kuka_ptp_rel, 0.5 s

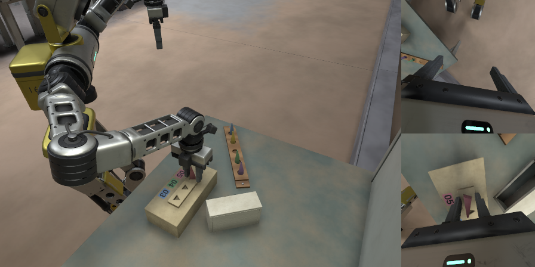R joints 111 77 -123 114 -91 77 -13, 373 -363 88, 0 -1 -100, 75 -67 1, 31. L joints 127 32 -90 108 -54 98 -101, 330 89 343, 0 0 -100, 0 100 0, 110. Torso joints 407. Base. Camera 306 -907 728, 13 75 -65, 98 -19 -2

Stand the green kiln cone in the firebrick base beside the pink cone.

R: PTP_REL {A1 4.58, A2 -5.59, A3 4.60, A4 -4.42, A5 6.86, A6 6.91, A7 5.68}
L: PTP_REL {A1 0.01, A2 -0.05, A3 0.01, A4 -0.30, A5 0.03, A6 0.16, A7 -0.18}
SET_torso({t1 -1.2})
